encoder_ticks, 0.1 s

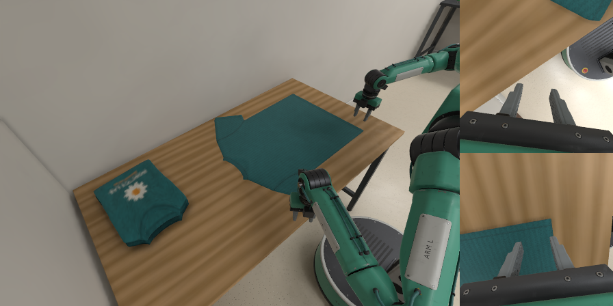R joints 65 55 -86 120 70 -83 -24, 460 -240 88, -1 0 -100, -100 0 1, 45. L joints -47 56 31 139 60 -94 -19, 266 441 98, 0 0 -100, -71 -71 0, 45. Torso joints 691. Base. Camera 61 881 884, 57 -40 -72, -62 -79 -5
2788,2675,1071,3416,2840,1099,1770,45,1512,2688,2400,3630,2727,982,1833,45,691,0,0,2048

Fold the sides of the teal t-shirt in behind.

2775,2674,1066,3408,2826,1112,1766,45,1587,2761,2264,3651,2711,1012,1851,45,691,0,0,2048
